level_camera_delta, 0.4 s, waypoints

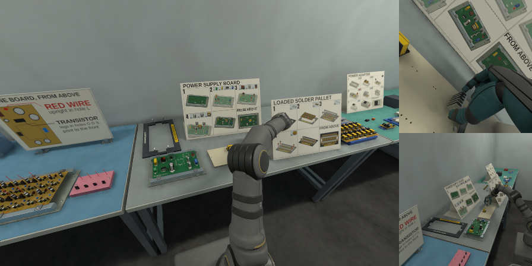R 296 486 579, 0 100 0, -27 0 96, 24, tips 13 14 105, 13 64 106, 5 37 62. Base. Camera 528, 0 60 80, 100 0 0

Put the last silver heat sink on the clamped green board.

R500500500500500500476t500509500i499489500m500500499 B500500501
